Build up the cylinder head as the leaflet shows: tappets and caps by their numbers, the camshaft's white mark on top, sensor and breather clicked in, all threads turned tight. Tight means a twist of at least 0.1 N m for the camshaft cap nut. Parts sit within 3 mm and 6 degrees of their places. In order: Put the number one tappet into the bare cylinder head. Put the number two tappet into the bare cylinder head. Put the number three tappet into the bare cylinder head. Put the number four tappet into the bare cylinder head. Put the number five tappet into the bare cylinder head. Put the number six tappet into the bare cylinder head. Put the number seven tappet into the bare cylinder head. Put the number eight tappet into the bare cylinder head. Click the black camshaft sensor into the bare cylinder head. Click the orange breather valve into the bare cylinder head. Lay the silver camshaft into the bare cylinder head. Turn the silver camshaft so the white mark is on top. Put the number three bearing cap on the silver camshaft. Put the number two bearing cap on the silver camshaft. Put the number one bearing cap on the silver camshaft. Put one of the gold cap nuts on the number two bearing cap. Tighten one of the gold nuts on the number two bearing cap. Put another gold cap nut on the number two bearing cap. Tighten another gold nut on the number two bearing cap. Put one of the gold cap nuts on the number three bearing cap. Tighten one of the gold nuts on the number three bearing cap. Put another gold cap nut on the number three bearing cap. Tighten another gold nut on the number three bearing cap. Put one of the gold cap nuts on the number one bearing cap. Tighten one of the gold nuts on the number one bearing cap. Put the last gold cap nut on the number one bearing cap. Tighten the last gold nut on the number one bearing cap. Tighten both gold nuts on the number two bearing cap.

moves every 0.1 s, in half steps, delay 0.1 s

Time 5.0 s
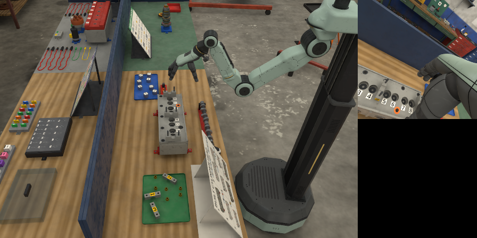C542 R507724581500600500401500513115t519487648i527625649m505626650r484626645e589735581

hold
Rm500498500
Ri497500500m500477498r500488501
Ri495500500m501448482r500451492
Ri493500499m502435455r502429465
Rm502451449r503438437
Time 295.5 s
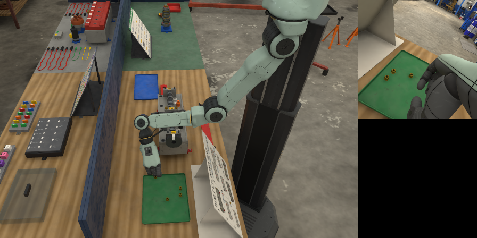C542 R480790473522597504515500401008t522537628i524576630m508552589r486549580e541714504

R563534435502448495500
R561534436502450495500
R558532437500452496500
R545524451501462497500
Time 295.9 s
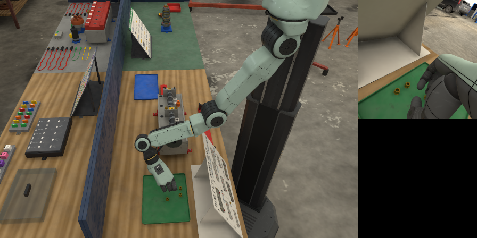C542 R494797459522596514552500415008t522537628i524576630m508552589r486549580e539712493

R530516467501474497500
R516508485499488498500
hold
R501500502
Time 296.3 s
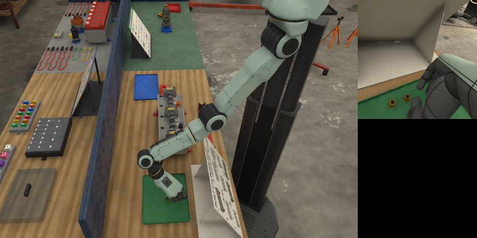C542 R501801452520596520569500428008t522537628i524576630m508552589r486549580e536708485

hold
R502502499
R506508504
R512518510500498500500
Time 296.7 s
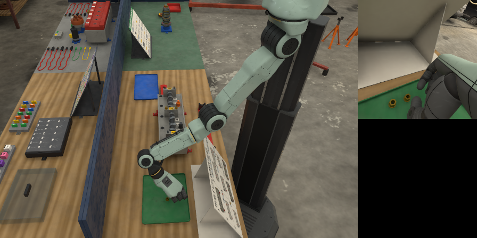C542 R501801452520596519569500428008t522537628i524576630m508552589r486549580e537709486

R514528514
R511532513
R505530507
R501524502
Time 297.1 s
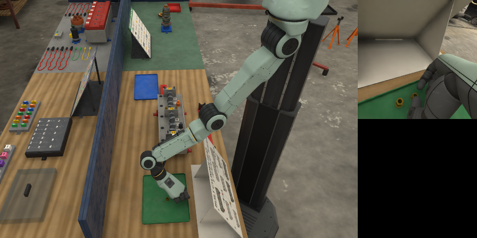C542 R504807454520596519570500428008t522537628i524576630m508552589r486549580e536709486

R500512500
hold
hold
hold
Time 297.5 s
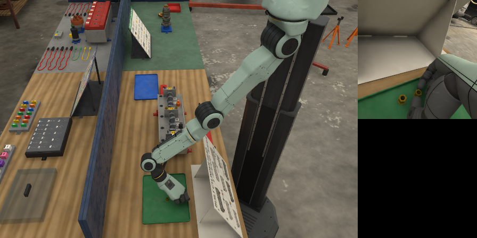C542 R504810455520596519570500428008t522537628i524576630m508552589r486549580e533706485

hold
Rt500502500i500497500
R499500498500498500500t500503500i501495500
Rt500503500
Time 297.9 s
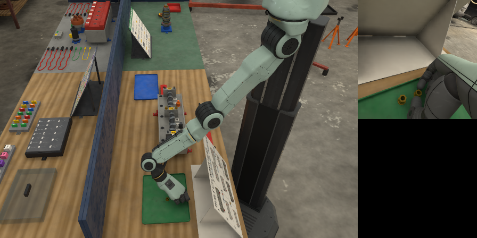C542 R504810455520596519570500428008t522537628i524575630m508552589r486549580e533706485

R500500500500500500500t500503500i501495500
Ri500495500
Rt500498500i500499500
Rt500501498i500498498m500500498r500500498
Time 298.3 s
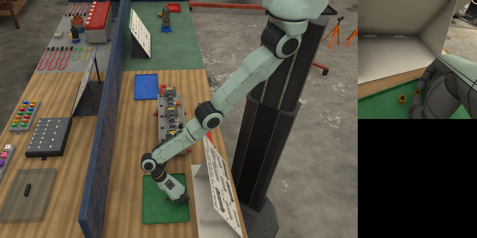C542 R504810455520596519570500429002t522540629i525570631m508552589r486549580e532705485

R500498500t501505497i501495497m500500496r500500496
R500484500t501507497i501494497
R500468500500502500500t501508498i501493498m500500496r500500496
R497458508500510500500m500500496r500500497
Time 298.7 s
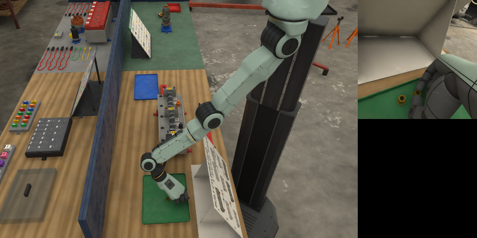C542 R504809454520596519570500429001t522540627i525568629m508553586r486549576e534707486

R490450514500520500500i501493497r500500497
R470446535500532500500t501508497m500500496r500501497
R447444559500546500500i501492496m500500496r500501497
R431450578499552498500
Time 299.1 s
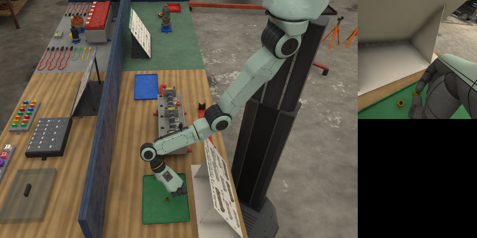C542 R501798458522596516559500419001t522540628i524568630m508553582r486549573e544715492

R426456586501552497500m500500497r500501497
R422462587502552499500m500501497r500501497
R422466587500550500500
R422468587500548500500r500501498
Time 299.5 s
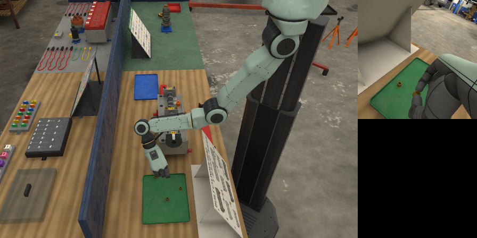C542 R485788475527596506523500403001t522540628i524568630m508553577r486550569e541714504

R421472590502548499500
R421472590503548501500
R423470589501548502500
R428470592501550502500
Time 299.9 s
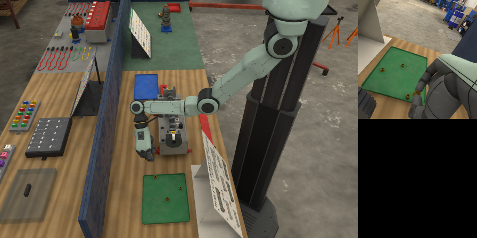C542 R467782494528596496486500401001t522540628i524568630m508554576r486551567e534709516

R436470597503552501500
R448470599503552501500
R457468602501552502500
R473468604501552502500
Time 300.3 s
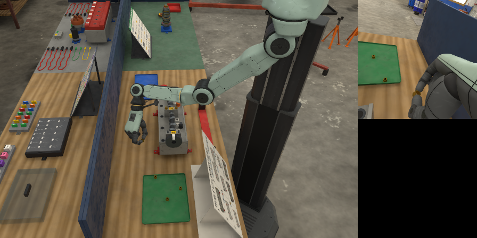C542 R453775515524596486449500414001t522540628i524568630m508554576r486551567e531704527

R487468607501554502500
R501470609500554500500
R513470608502552499500
R524470609503552501500
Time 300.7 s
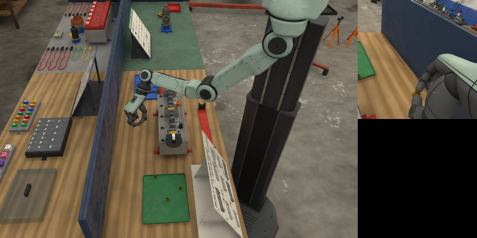C542 R449768538516596476419499442001t522540628i524568630m508554576r486551567e538707535

R537470608500552500500
R547472606500550500500
R552472604502548499500
R554472603502546499500
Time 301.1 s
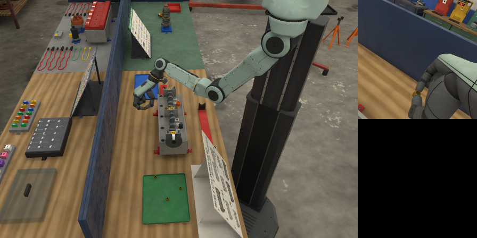C542 R455761562506596472402499478001t522540628i524568630m508554576r486551567e550713539

R554472603502546499500
R554476602502548499500
R554478602501550497500
R554482602501552497500
